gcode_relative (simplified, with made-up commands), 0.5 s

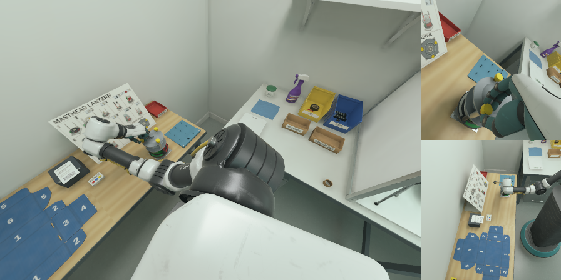R 501 -338 972, 0 0 -100, -24 -97 0, 15, tips 17 31 124, 23 63 126, 6 59 124, -10 43 56, -22 42 51. Base. Head -69 54. Camera 17 -71 1553, 22 -55 -81, -93 -37 0

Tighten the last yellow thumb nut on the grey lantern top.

G91 G1 X-0.8 Y-3.2 Z-0.1 A0.1 B0.4 C54.1 S23.0
M100 (thumb) -0.4 -5.9 0.6
M100 (index) 0.3 4.8 0.3
M100 (middle) -0.1 5.7 0.4
M100 (ring) 0.1 -0.5 1.9
